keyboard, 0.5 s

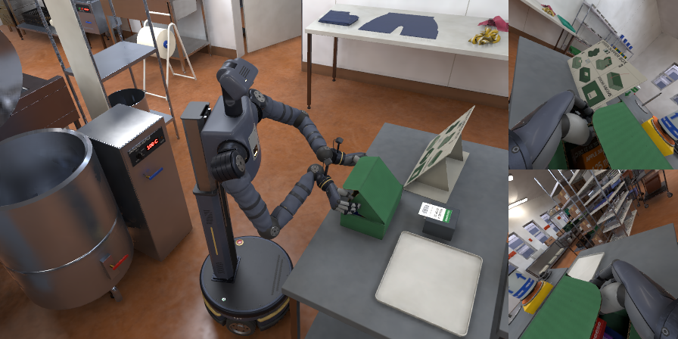R 321 1143 1132, 91 29 -29, -32 8 -94, 0, tips 18 38 124, 22 51 124, 9 51 126, -12 55 120, -28 50 110. L 432 1144 1344, 66 30 -69, -70 -8 -71, 6, tips 15 -37 124, 16 -58 125, 4 -58 126, -12 -57 120, -27 -55 109. Base. Camera 2104, -5 63 77, 100 8 0

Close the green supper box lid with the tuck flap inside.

R> thumb -1 0 0 index 1 2 1 middle -1 -1 -1 L> r15 w63 i9 e5 l6 z53 thumb 0 25 1 index 2 -25 0 middle 0 -25 -1 ring 0 -26 1 little 0 -29 0
